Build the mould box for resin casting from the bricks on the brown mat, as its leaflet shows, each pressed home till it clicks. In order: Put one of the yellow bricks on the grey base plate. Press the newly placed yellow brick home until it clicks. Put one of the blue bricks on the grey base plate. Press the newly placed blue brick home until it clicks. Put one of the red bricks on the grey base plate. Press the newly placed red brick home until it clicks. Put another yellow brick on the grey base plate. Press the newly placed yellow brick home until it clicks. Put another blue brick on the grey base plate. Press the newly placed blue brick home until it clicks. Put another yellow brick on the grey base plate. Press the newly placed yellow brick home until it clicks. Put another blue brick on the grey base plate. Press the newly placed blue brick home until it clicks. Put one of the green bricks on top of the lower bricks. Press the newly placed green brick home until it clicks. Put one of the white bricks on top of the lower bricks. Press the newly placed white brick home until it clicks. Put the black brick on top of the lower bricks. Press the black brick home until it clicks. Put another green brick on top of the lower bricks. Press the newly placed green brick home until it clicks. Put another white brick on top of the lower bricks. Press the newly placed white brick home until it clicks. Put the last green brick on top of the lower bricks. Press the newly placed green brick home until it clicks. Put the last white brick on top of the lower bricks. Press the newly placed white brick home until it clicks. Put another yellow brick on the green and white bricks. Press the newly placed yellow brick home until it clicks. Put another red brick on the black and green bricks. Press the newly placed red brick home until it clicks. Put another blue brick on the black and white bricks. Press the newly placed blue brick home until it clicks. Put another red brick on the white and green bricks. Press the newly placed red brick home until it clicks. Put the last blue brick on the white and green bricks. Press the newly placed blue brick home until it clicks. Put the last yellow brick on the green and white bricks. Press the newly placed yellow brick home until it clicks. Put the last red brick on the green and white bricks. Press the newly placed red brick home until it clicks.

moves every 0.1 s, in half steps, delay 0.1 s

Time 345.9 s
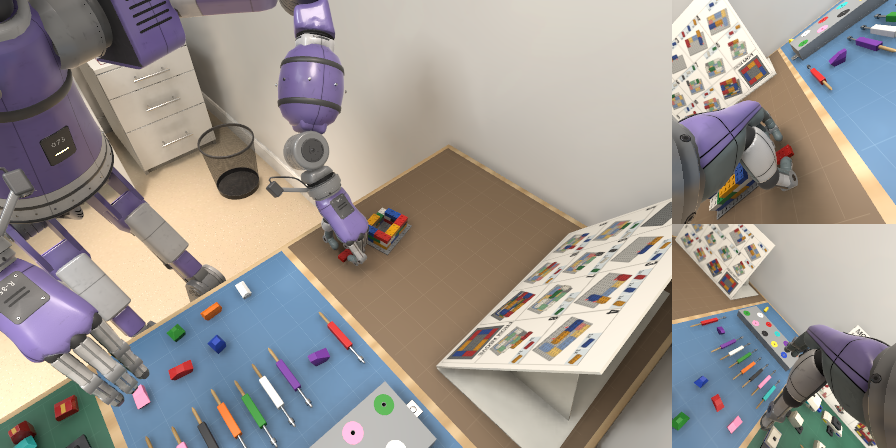C548 R428608300500600500586500449096t515488623i521606624m504606625r487607622e348587274 L497662373500600500430500571017t517476607i517431608m507456574r490460566e482560444

L500502500t500498500i500503500
L500510500500496500500t500496500i501505500
L500520500i501505500
L500518500t500497500i501505500
L500506500500498500500t500498500i500505500
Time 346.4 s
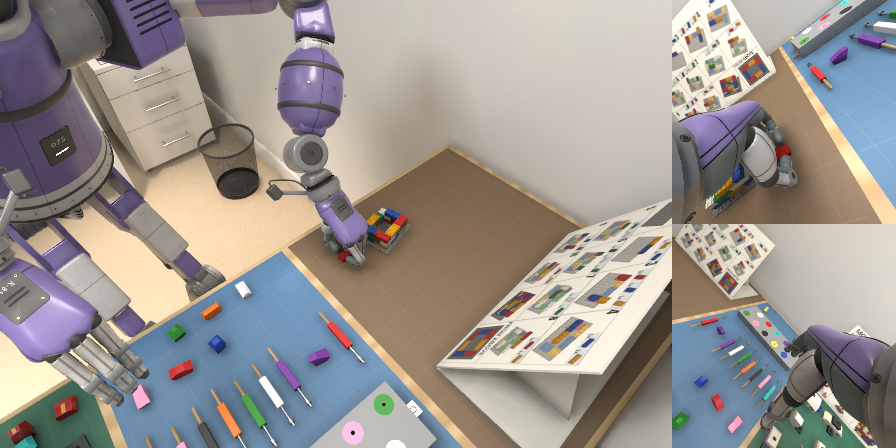C548 R428608300500600500586500449096t515488623i521606624m504606625r487607622e347587274 L497665373500600500428500570011t517472607i518435608m507456574r490460566e482563443

L500500500t500498500i500505500
Lt500497500i500505500
Lt500496500i501505500
Lt500498499i500501499
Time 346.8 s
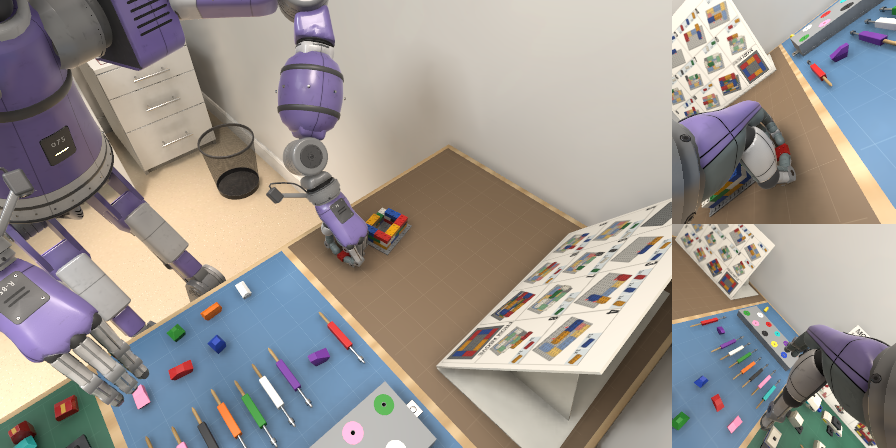C548 R428608300500600500586500449096t515488623i521606624m504606625r487607622e347587274 L497665373500600500428500569006t517470607i518440608m507456574r490460566e482563443

Lt501498498i501503498r500500499
L500498500t501495497i501506496m500500497r500500497
L502488500t501494497i502508496
L504470501m500500497r500500497
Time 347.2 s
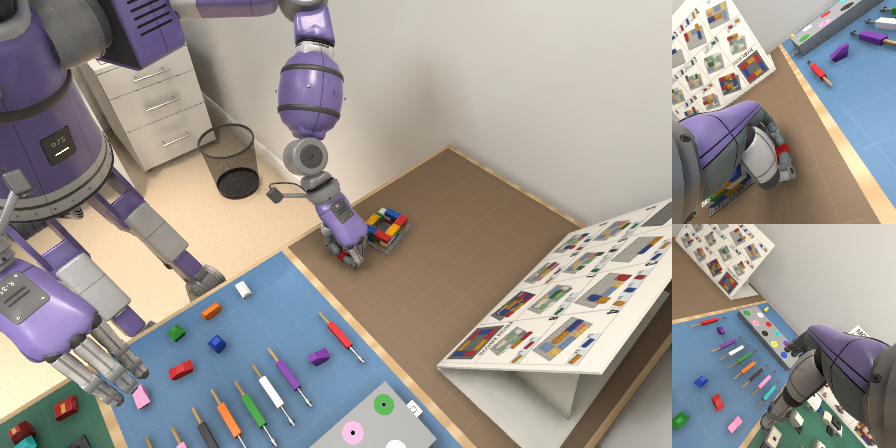C548 R428608300500600500586500449096t515488623i521606624m504606625r487607622e347587274 L497664373500600500428500569004t518468606i518441608m507456572r490460564e482562443

L519446518500498500500t500493497i502510496m500500497r500500497
L535432541500494500500m500500497
L553450567500490500500m500500497r500500497
L565482581500488500500
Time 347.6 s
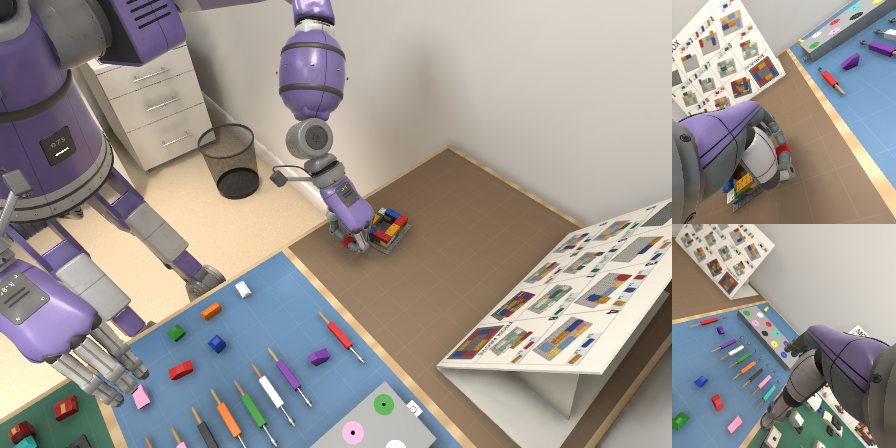C548 R428608300500600500586500449096t515488623i521606624m504606625r487607622e347587274 L501655377500600500426500568004t518468607i520442609m507456569r490460561e481555448

L565504581500488502500i500509494m500500497r500499497
L558512570500488500500
L541514550502492500500
L524514531502496500500m500499497r500499498
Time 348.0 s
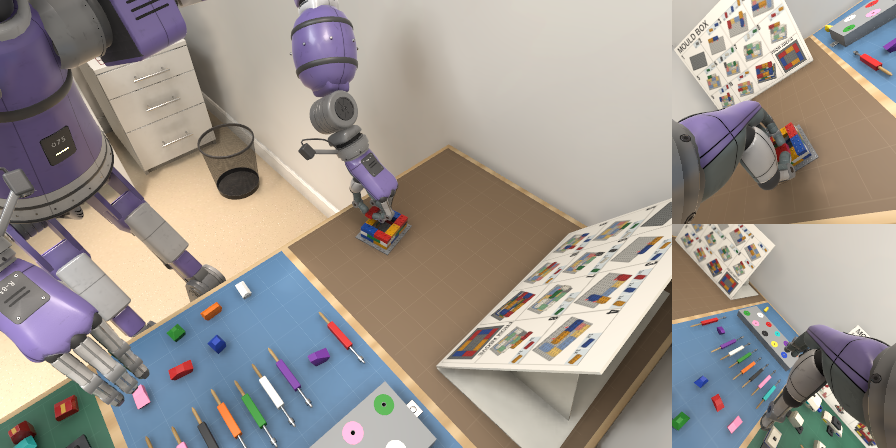C548 R428608300500600500586500449096t515488623i521606624m504606625r487607622e347587274 L513653393500600500421500561004t518468607i518441609m507456566r490459558e477552458

L512510514
L503506505500498500500
L500500500
hold
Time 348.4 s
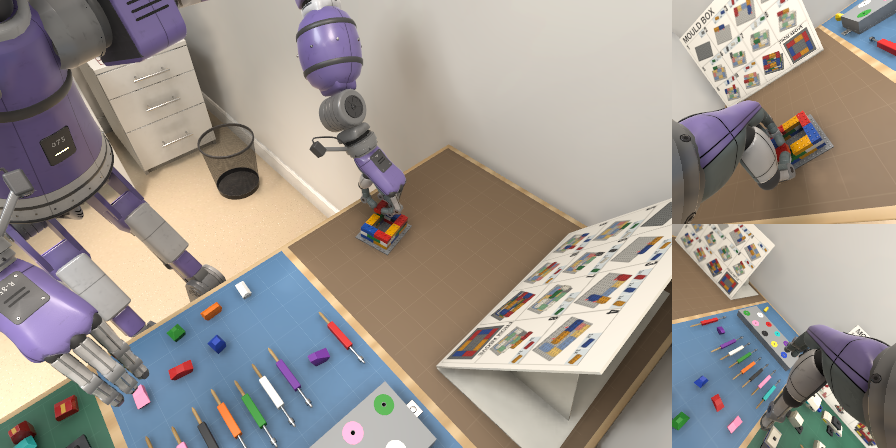C548 R428608300500600500586500449096t515488623i521606624m504606625r487607622e347587274 L516656397500600500420500560004t518468607i518441609m507455563r490458556e477553459

hold
L500500500500502500500
L500502502500504500500
L502508501
L500514500
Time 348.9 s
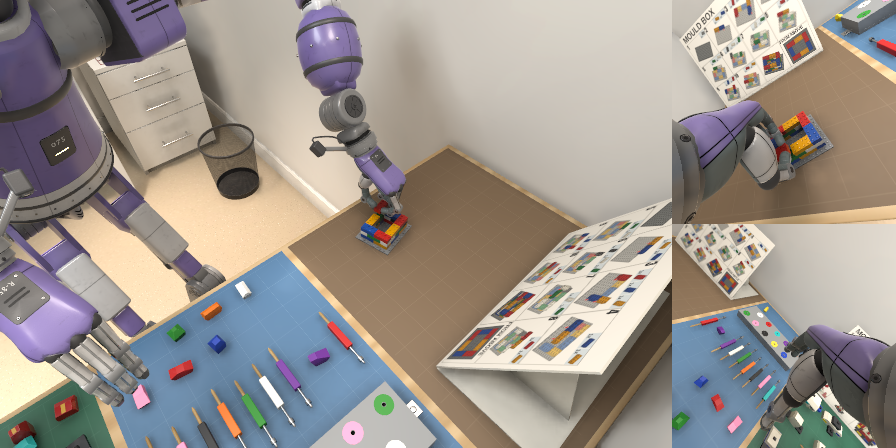C548 R428608300500600500586500449096t515488623i521606624m504606625r487607622e347587274 L516656397500600500421500561004t518468607i518441609m507455563r490458556e477553459

L501514496
L501510494
L501508494
L501508498
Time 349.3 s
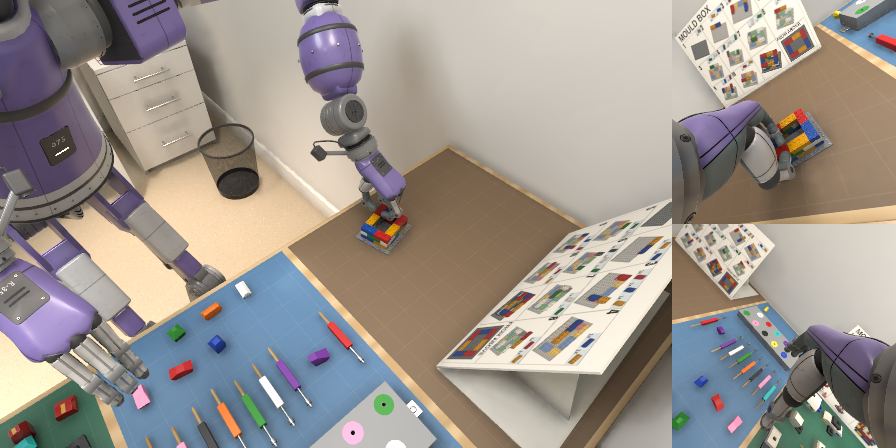C548 R428608300500600500586500449096t515488623i521606624m504606625r487607622e347587274 L517658396500600500421500561004t518468607i518441609m507455563r490458556e478555458

L500508500
L500506500
L500500500
L500492500
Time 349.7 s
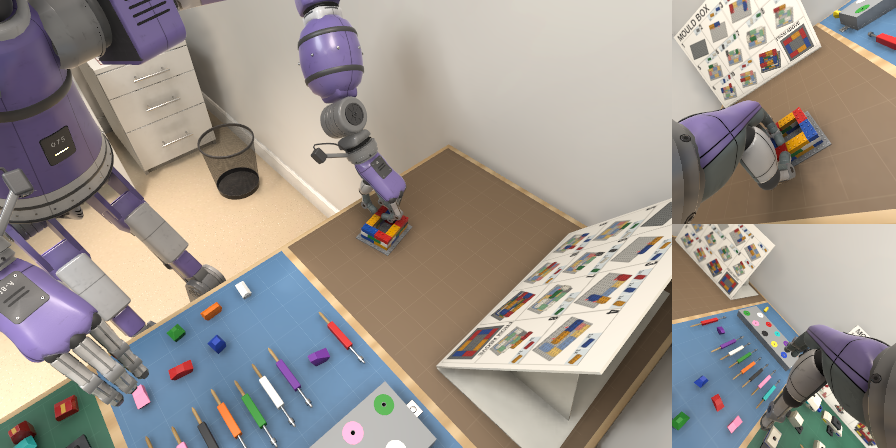C548 R428608300500600500586500449096t515488623i521606624m504606625r487607622e347587274 L517659396500600500421500561004t518468607i518441608m507455563r490458556e478556458

L500492500
hold
hold
hold
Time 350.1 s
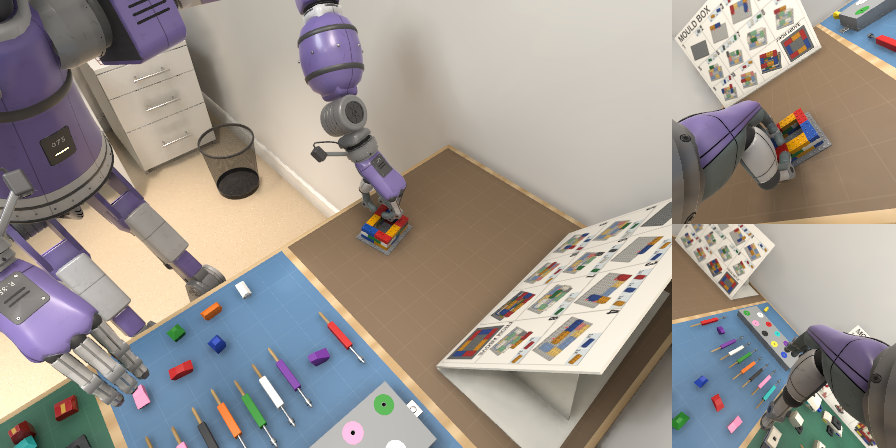C548 R428608300500600500586500449096t515488623i521606624m504606625r487607622e347587274 L517658396500600500421500561004t518468607i518441608m507455563r490458556e477555458

L500504500t500497498i501505497r500499500
L500506500t500501500i500501500r500500499
Li500499500r500501500
L500498500t500502500i500498500r500501500
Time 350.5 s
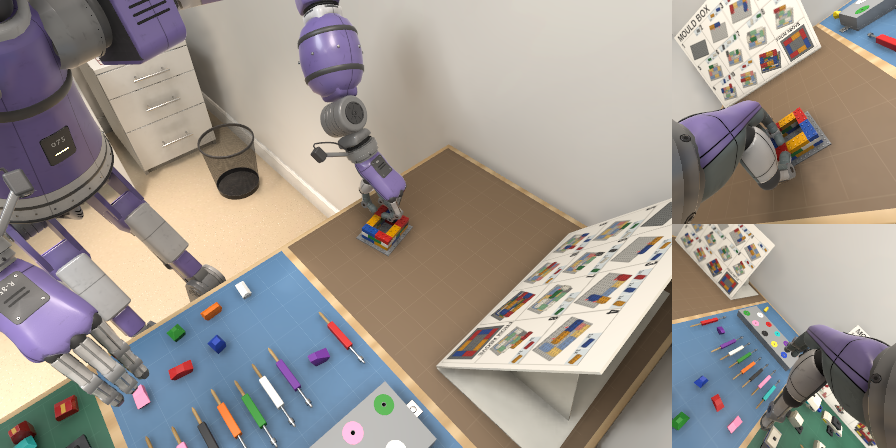C548 R428608300500600500586500449096t515488623i521606624m504606625r487607622e347587274 L517658396500600500421500561005t518468607i518441608m507455563r490457556e478556458

L500486500t500502500i500497500
L500474500t500503500i500497500
L500478500i500497500m500500501r500500501
Lt499500500m500501505r500501505
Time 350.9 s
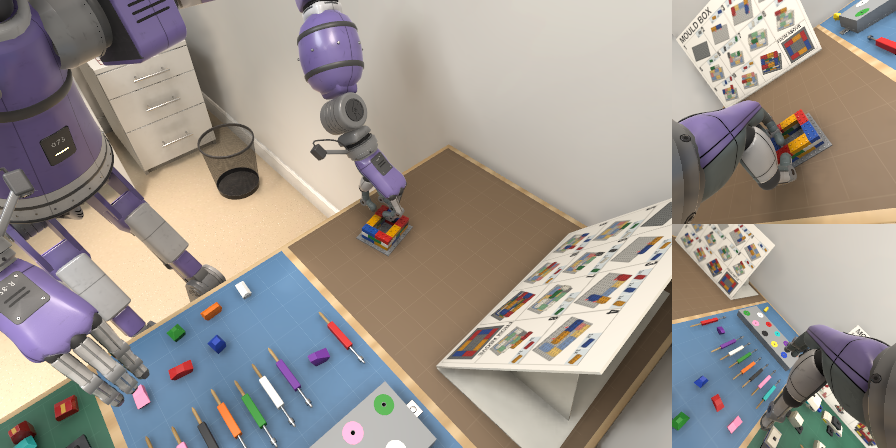C548 R428608300500600500586500449096t515488623i521606624m504606625r487607622e347587274 L517655396500600500421500561010t518471607i518438609m507455563r490458556e477552459

Li499499499m500501506r500501507
Lm500500506r500501507
L500500500500494500500t500497499i500504499m499500507r500500506
L500500502500456500500t500498499i500502499
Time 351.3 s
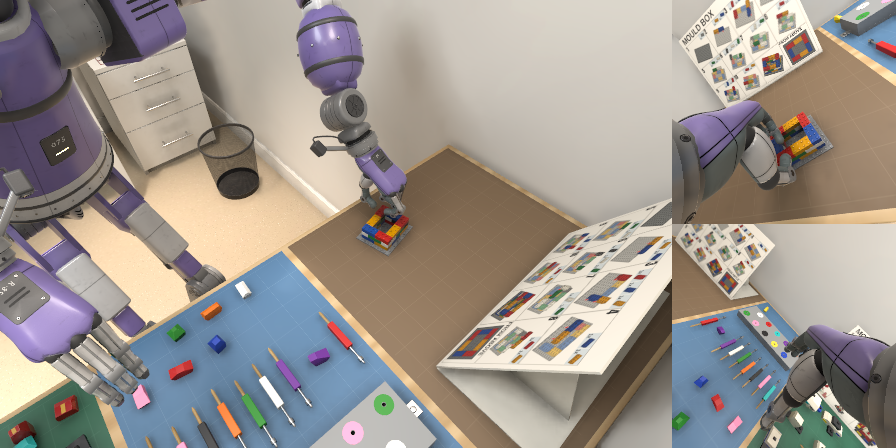C548 R428608300500600500586500449096t515488623i521606624m504606625r487607622e347587274 L517655396500600500421500561010t517471607i518436608m507456569r490460562e477552459

L501500504500416500500t500496498i500504498m500500502r500500501
L501500504500394500500t500497500i500502500m500500501r500500501
L501500504500390500500t500499500i500502500r499500500
L501502504500390500500t500500501i500500501m500500501r500500501e520522429
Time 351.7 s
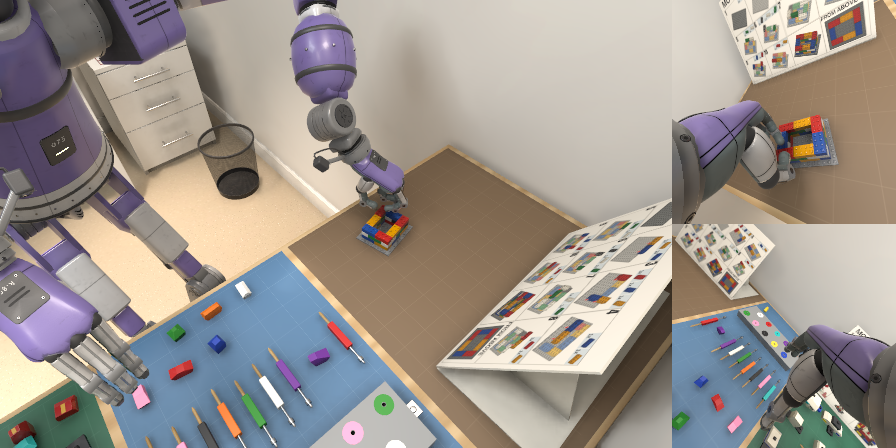C548 R428608300500600500586500449096t515488623i521606624m504606625r487607622e348587274 L517655397500600500400500507004t518467606i518440607m506456573r490460566e480556452

L501502506502388500500i500501500
L501500506502390500500t500497499i500503499m500500499r500500499
L503498503502396500500t500499500i500501500m500500501r500500499e508526432
L500500502502432500500i500499500m500500501r500501500
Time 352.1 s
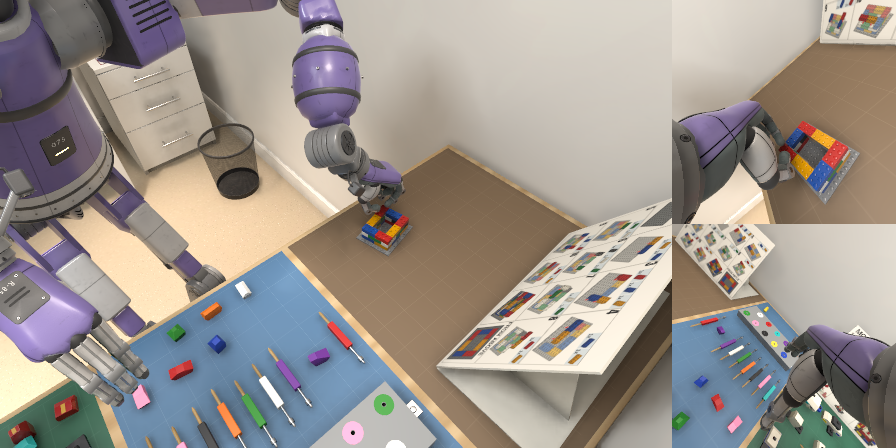C548 R428608300500600500586500449096t515488623i521606624m504606625r487607622e348587274 L517655398500600500419500442003t518467606i518441607m506456574r490460566e482560440

Lr500500501
L500500500500496500500
hold
L500502500
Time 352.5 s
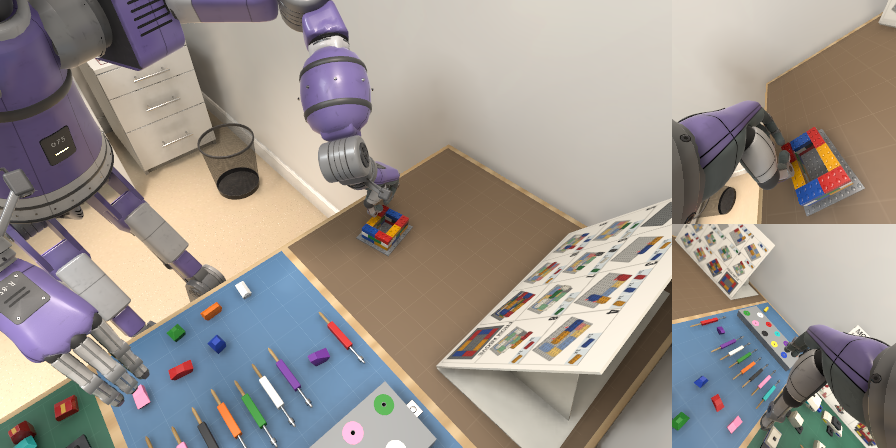C548 R428608300500600500586500449096t515488623i521606624m504606625r487607622e347587274 L517655398500600500440500420003t517466606i518440607m506457574r490460566e483562435

L500508500
L500514500
L500524500
L498532500
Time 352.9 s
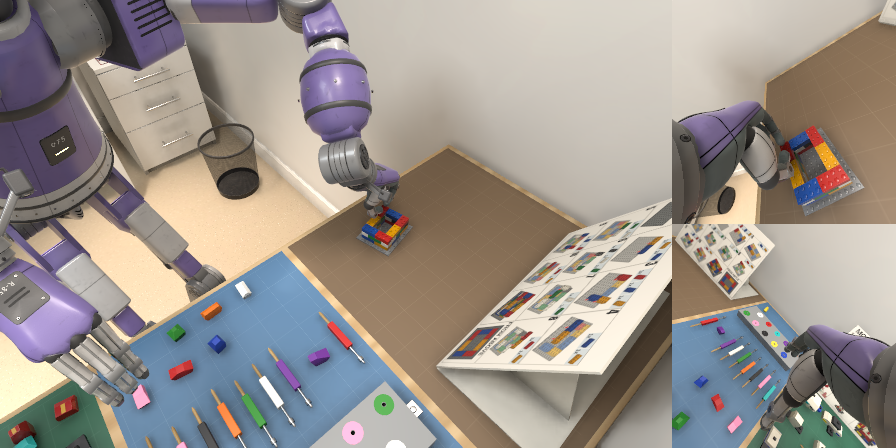C548 R428608300500600500586500449096t515488623i521606624m504606625r487607622e347587274 L517657398500600500440500420003t517466606i518440607m506457574r490460566e483564434

L496534501i500500502
L497534503t501500501i500500502r500500499
L497534503t501498501i500502501m500500497r500500497
Lt501496501i500504501
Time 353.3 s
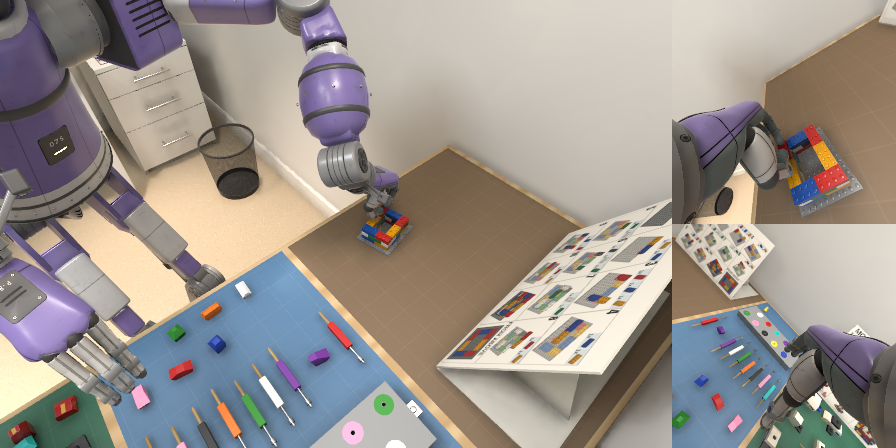C548 R428608300500600500586500449096t515488623i521606624m504606625r487607622e347587274 L517658398502600500440501420001t517464603i519440604m506457574r490460566e483564434

Lt501496501m500500497r500500497
Lm500500497r500500497
Lm500500497
Lm500500497r500500497
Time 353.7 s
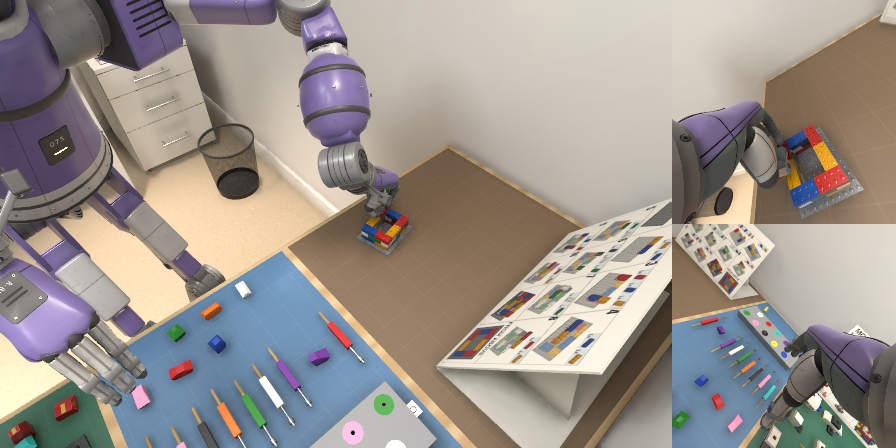C548 R428608300500600500586500449096t515488623i521606624m504606625r487607622e347587274 L518658399502600500440501420000t517461602i519442603m506456570r490460562e483564434

L496522501
L496514501m500500497r500499497
L499508502
L499502502t501501502i500501503m500500497r500499498
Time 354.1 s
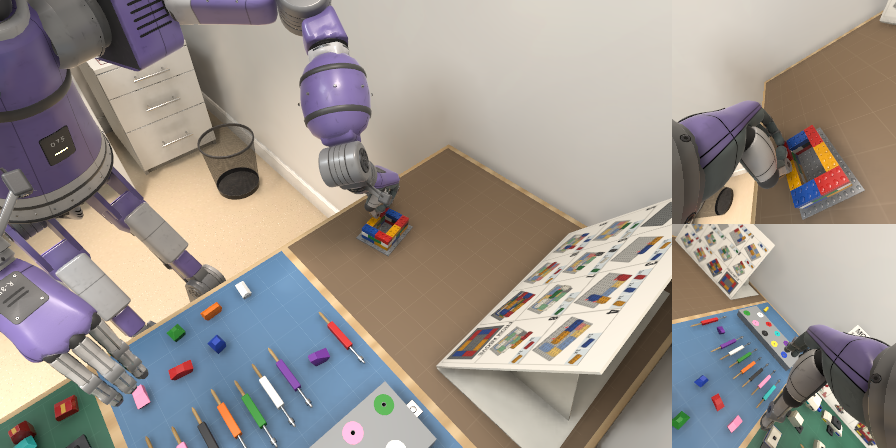C548 R428608300500600500586500449096t515488623i521606624m504606625r487607622e347587274 L518658399501600500440501420000t517460602i519443603m507456567r490459559e483564434

L498502500t500502502m500500497r500499498
Lt500503502i499499502m500499499r500499499
Lt500503502i499498502m500499501r500500501
Lt500504502i499497502m500500503r500501503
L500502500m500500502r500501503
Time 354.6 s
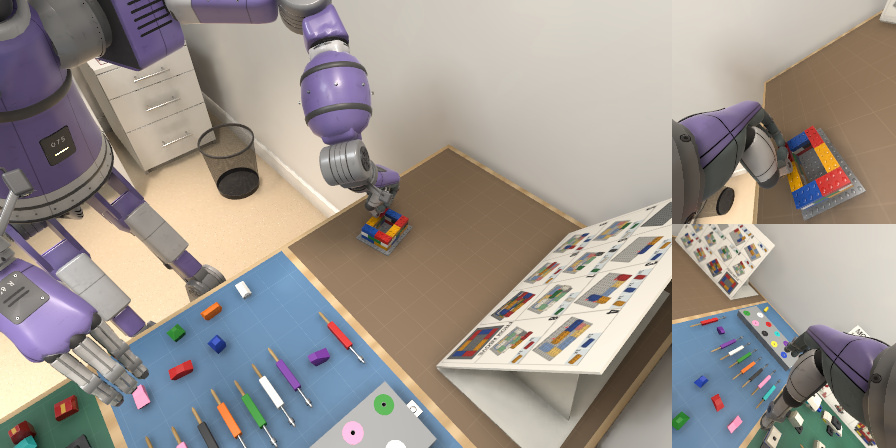C548 R428608300500600500586500449096t515488623i521606624m504606625r487607622e347587274 L518657399501600500440500420000t518461604i519444605m507456565r490458557e483563434

L500490500t500505502i499496502m500500502r500501504
L500476502t500506503i499494502m500500502r500501505
L496468507t500506501i499494501m500502505r500501506e499486521
L490468517m500500506
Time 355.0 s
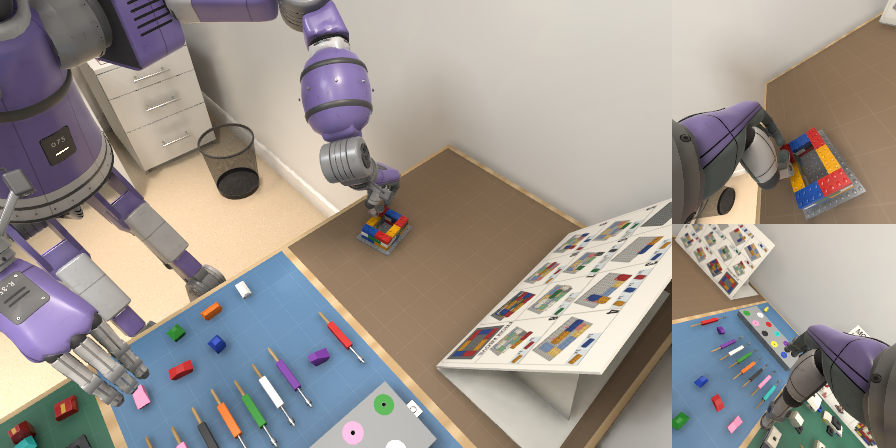C548 R428608300500600500586500449096t515488623i521606624m504606625r487607622e347587274 L518654399500600500440500420005t518467607i518439607m507456568r490460563e483561436

L484474527m500500506
L483482531
L487492522t500501500
hold
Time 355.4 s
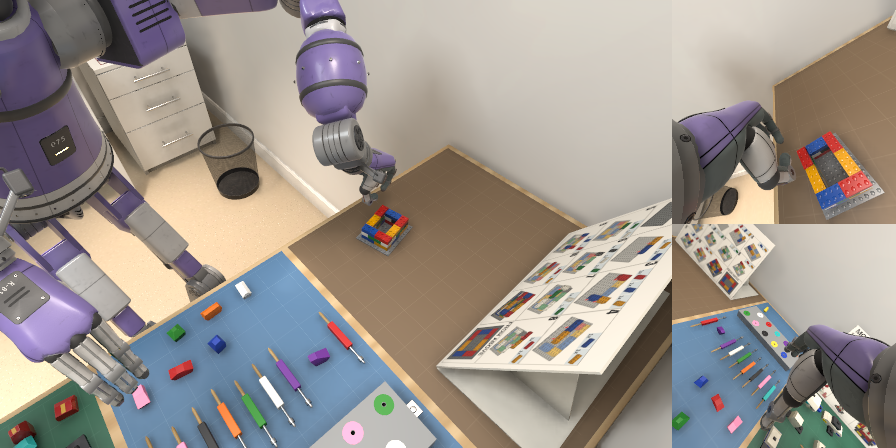C548 R428608300500600500586500449096t515488623i521606624m504606625r487607622e347587274 L514649404500600500440500420009t518470606i518435608m507457574r490460566e482558443

hold
hold
L502504493500534500500
L503508487500570500500
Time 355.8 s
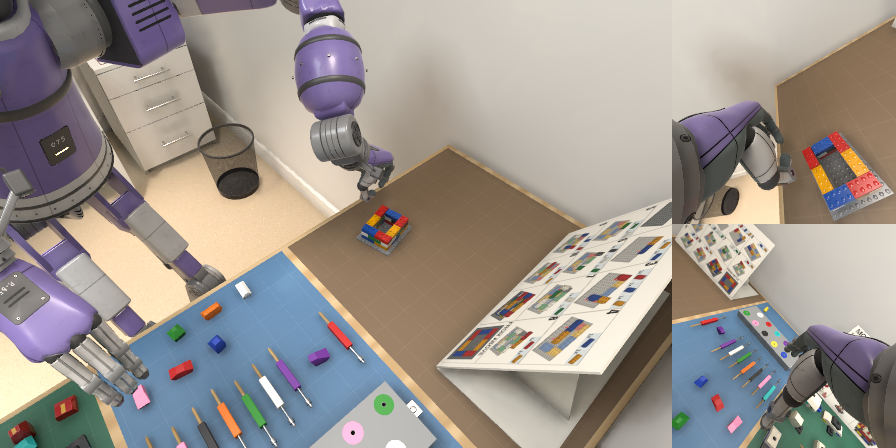C548 R428608300500600500586500449096t515488623i521606624m504606625r487607622e347587274 L514649404500600500439500421010t518471606i518435608m507457574r490460566e482558444

L504508483500588500500e490490544
L504508483500586500500e489496546
L504508485500586500500e486498551
L502510483500588500500
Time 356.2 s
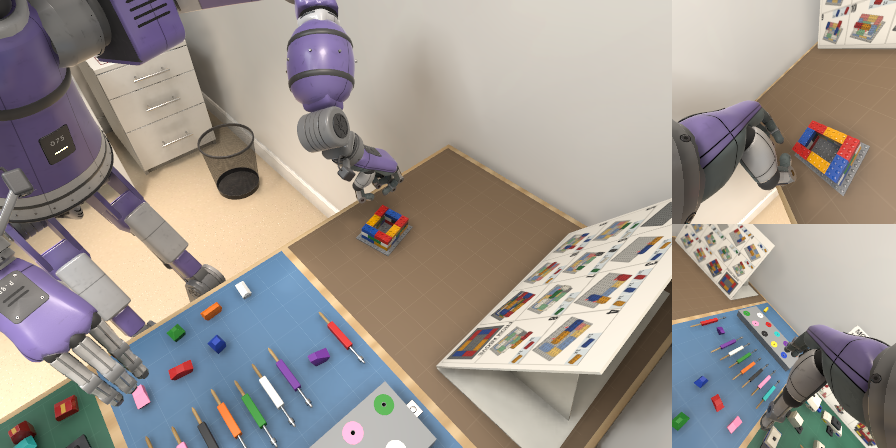C548 R428608300500600500586500449096t515488623i521606624m504606625r487607622e347586274 L515651401500600500407500463010t518471606i518435608m507457574r490460566e480556450

L504508483498586500500
L504508485498588500500
L504508485498588500500
L504508485500582500500
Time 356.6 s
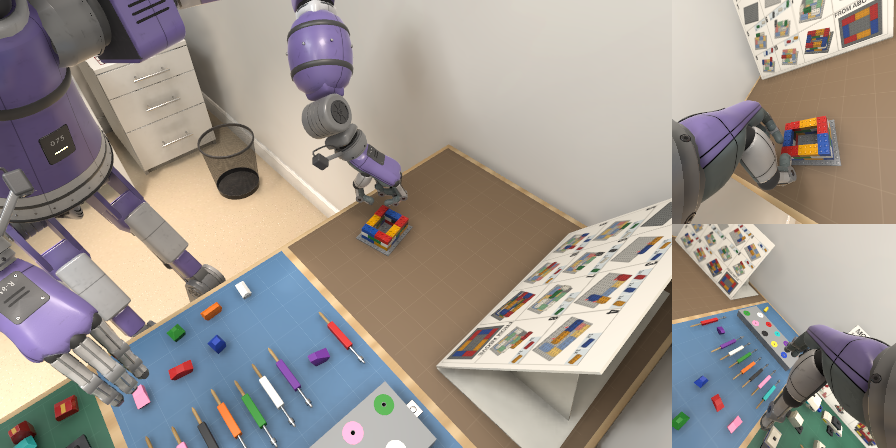C548 R428608300500600500586500449096t515488623i521606624m504606625r487607622e347586274 L516653398500600500406500533010t518471606i518435608m507457574r490460566e477554460

L504512491500550500500
L503516497498520500500
L500514500
hold
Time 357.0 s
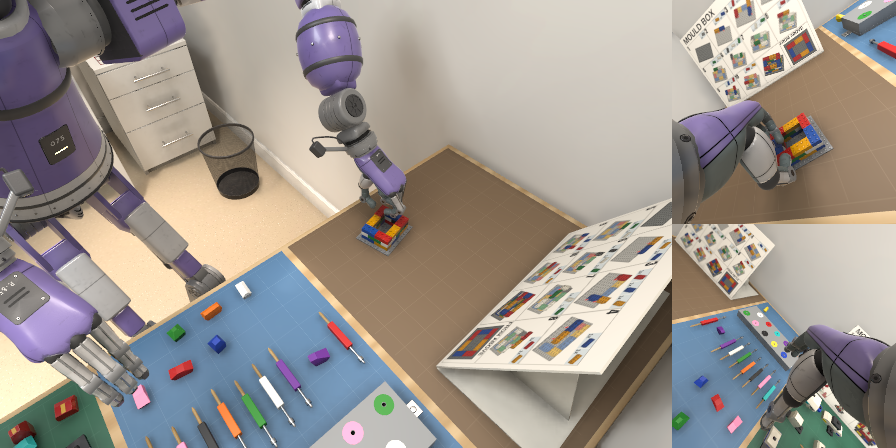C548 R428608300500600500586500449096t515488623i521606624m504606625r487607622e347586274 L516655396500600500420500560010t518471606i518435608m507457574r490460566e477553459

hold
hold
L500512500t500495500i501505500
L500522502
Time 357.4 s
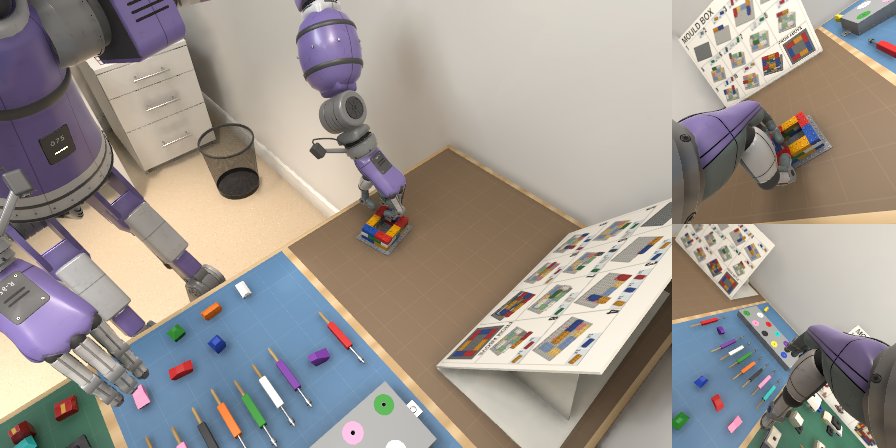C548 R428608300500600500586500449096t515488623i521606624m504606625r487607622e347586274 L516656396500600500420500560008t518470606i518436608m507457574r490460566e477555459

L500520502i501505500
Lt500498500i500505500
Lt500501499i500501499m500500499
Lt500498498i500504498m500500497r500499498
Lt501494497i501506496r500500497
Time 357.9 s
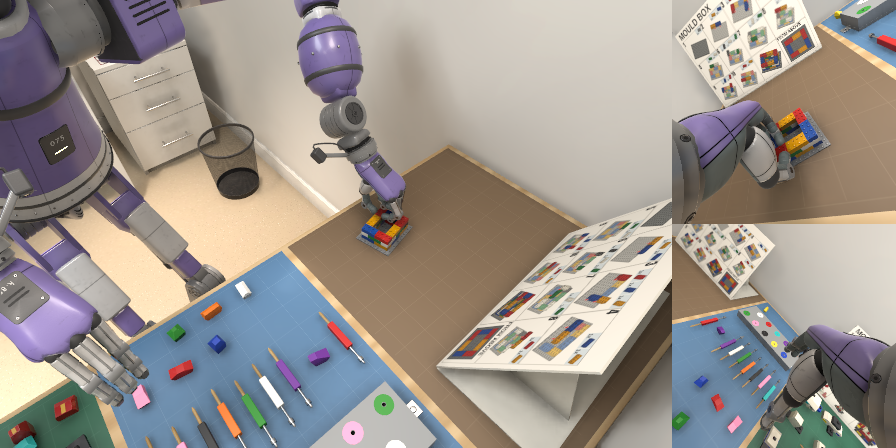C548 R428608300500600500586500449096t515488623i521606624m504606625r487607622e347586274 L516659396500600500420500560004t517468606i518440608m507457574r490460566e477557459

Lm500500497
Lt501493497i502508497m500500497r500500497
Lm500500497r500500497
Lm500500497
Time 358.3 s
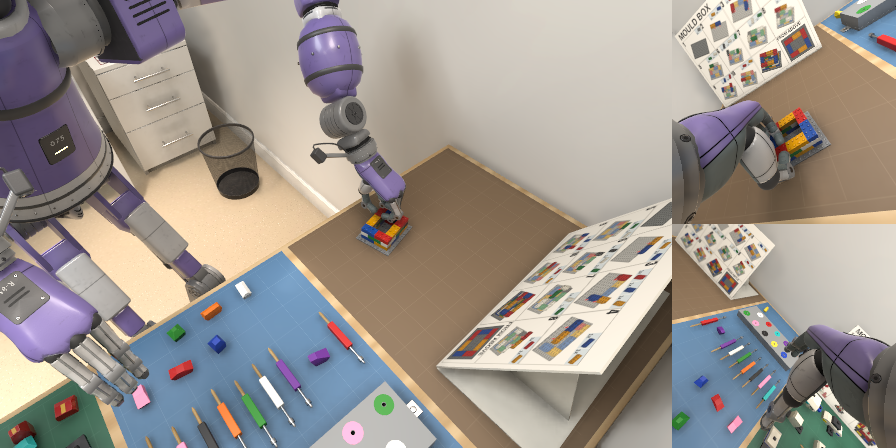C548 R428608300500600500586500449096t515488623i521606624m504606625r487607622e347586274 L516659396500600500420500560004t518467606i519440608m507456570r490460562e477557459

Lm500500497r500500497
hold
L501498498i500508496m500500497r500499497
L501496498500502500500
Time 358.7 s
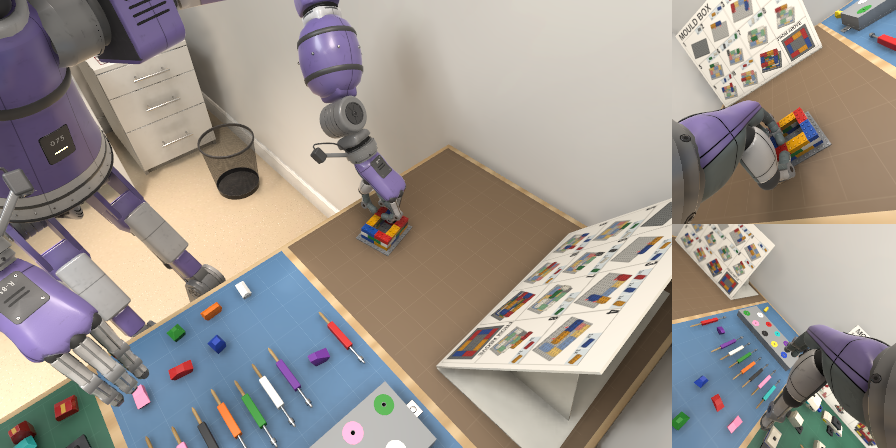C548 R428608300500600500586500449096t515488623i521606624m504606625r487607622e347586274 L516658396500600500420500560003t518467606i519441608m507456566r490459558e477557459

L501498498
L502504500m500499498r500499499
L500508500
L500506500
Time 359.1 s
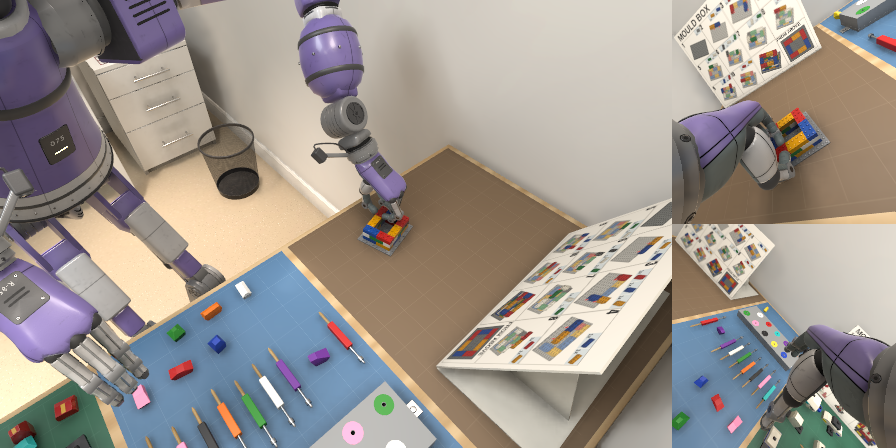C548 R428608300500600500586500449096t515488623i521606624m504606625r487607622e347586274 L517659396500600500420500561004t518467606i518440608m507455563r490458557e477557459

L500500500r500499499
L500494500
L500492500
hold
hold
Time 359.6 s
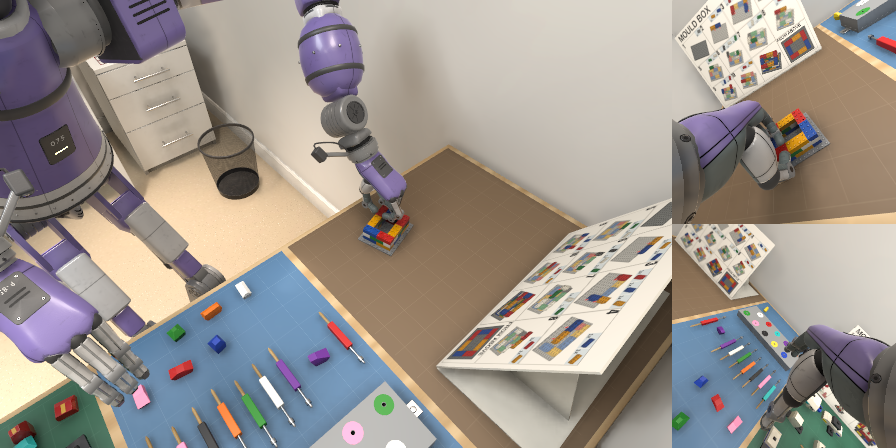C548 R428608300500600500586500449096t515488623i521606624m504606625r487607622e347586274 L517658396500600500420500561004t518467606i518441608m507455563r490457556e477556459

hold
L500504500t500495498i501506497
L500508500t500498499i500502499
Lt500501500i500499500
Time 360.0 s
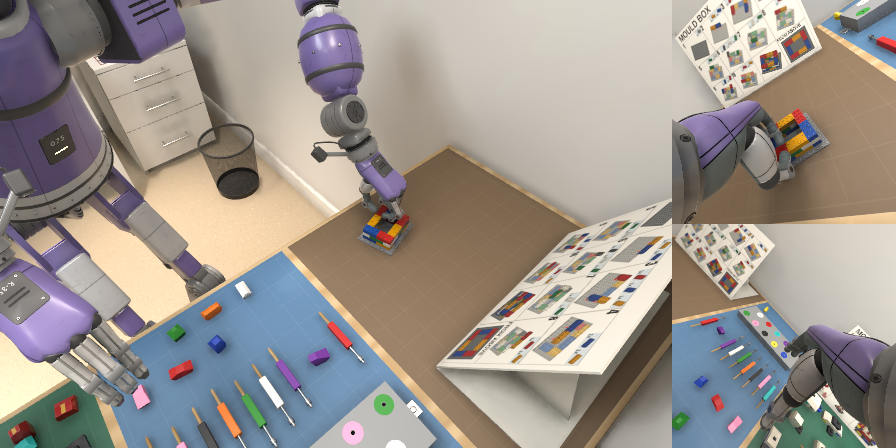C548 R428608300500600500586500449096t515488623i521606624m504606625r487607622e347586274 L517658396500600500420500561004t518467606i518441608m507455563r490457556e477556459

L500498500t500502500
L500486500t500503500i500498500
L500474500t500503500i500497500
L500478500t500501500i500496500m500501503r500501503
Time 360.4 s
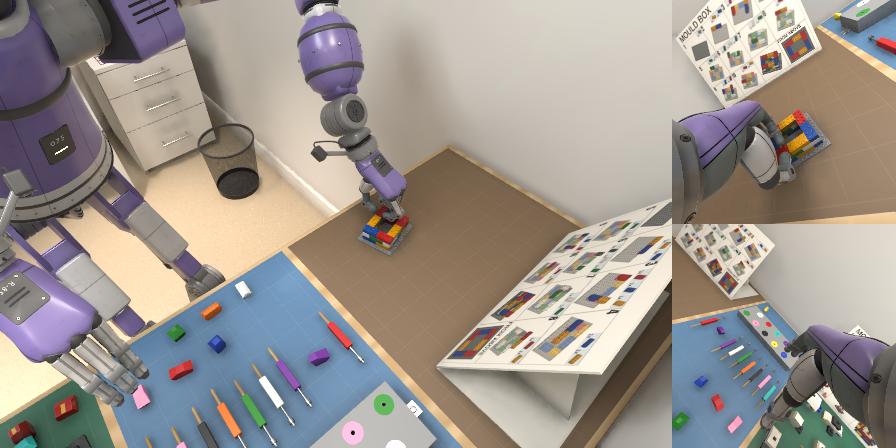C548 R428608300500600500586500449096t515488623i521606624m504606625r487607622e347586274 L517657396500600500420500561007t518469606i518439608m507455563r490457556e477556459

Lm500500506r500502506
Lm500500506r500503507
Lm500500506r500501506
L500500500500492500500t500497500i500503500m499501506r500500505
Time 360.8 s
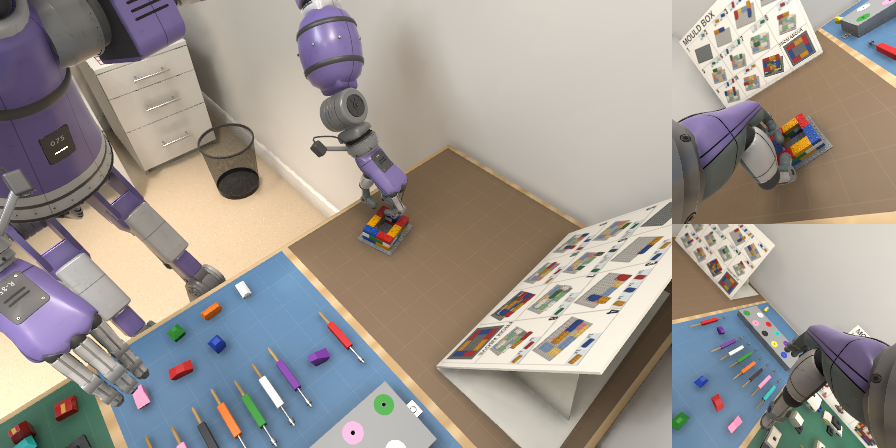C548 R428608300500600500586500449096t515488623i521606624m504606625r487607622e347586274 L517655396500600500420500561009t518470606i518435608m507456570r490460563e477553459

L500500502500456500500t500498499i500502499r500500503
L501502504500414500500t500496498i500504498m499500500r500500499
L501502506500392500500t500499500i500501500m500500501r500500501
L499502504500388500500i500502500m501500500r500500499e523508426
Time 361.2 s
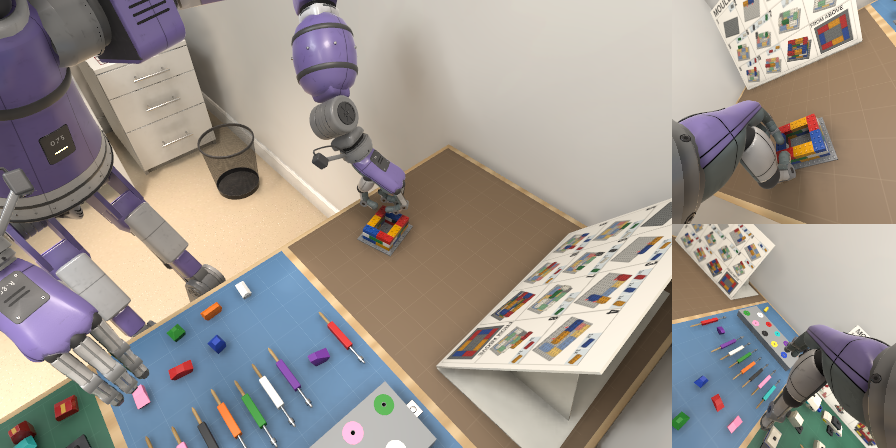C548 R428608300500600500586500449096t515488623i521606624m504606625r487607622e347586274 L517655397500600499401500515004t518467605i518438607m506457573r490460565e478557456

L501500504502386500500t500498500i501504499m501500498r500500498
L503498505502386500500t500501500i499500500m500499501r500500501
L501500506502386500500t500498500i500502500m500500501r500500501
L499502504502394500500t500500501i500499501r500500502
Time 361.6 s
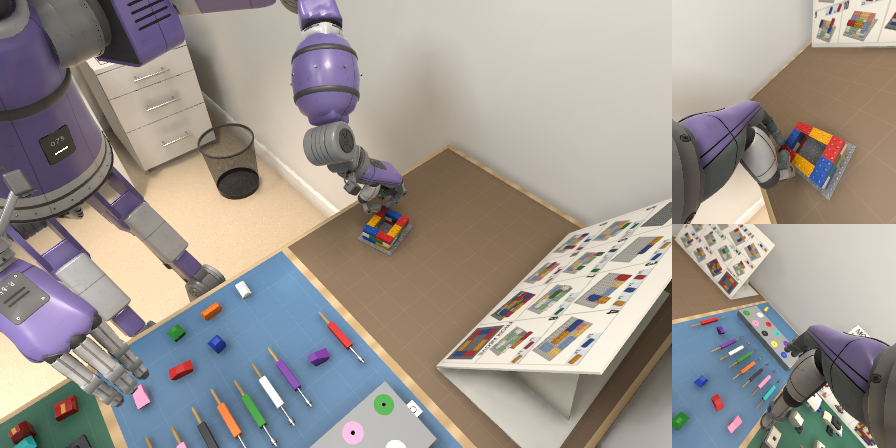C548 R428608300500600500586500449096t515488623i521606624m504606625r487607622e347586274 L517655398500600499420500439003t518466606i518440607m506457574r490460566e482559439

L498502500502430501500t499499500i500502500
L500500500500470502500t499500500i500500501
hold
Li500499500
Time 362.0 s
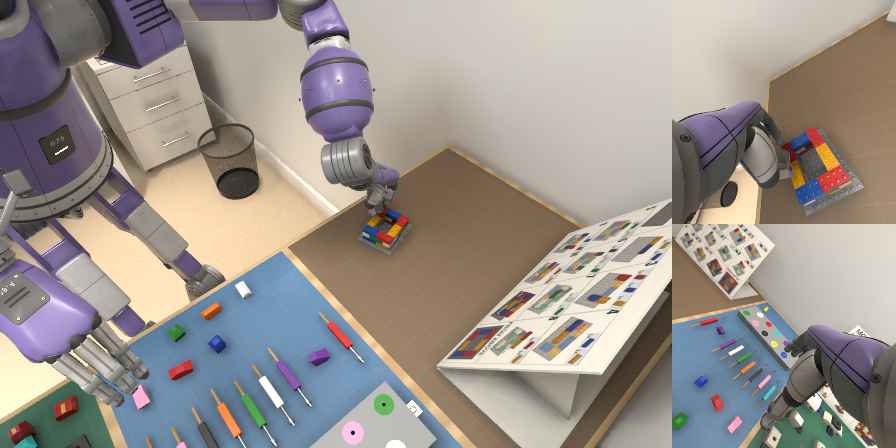C548 R428608300500600500586500449096t515488623i521606624m504606625r487607622e347586274 L517655398500600500443500418002t517466606i518440608m507457574r490460566e483561433

L500502500
L500506500
L500514500
L500526500e501520494
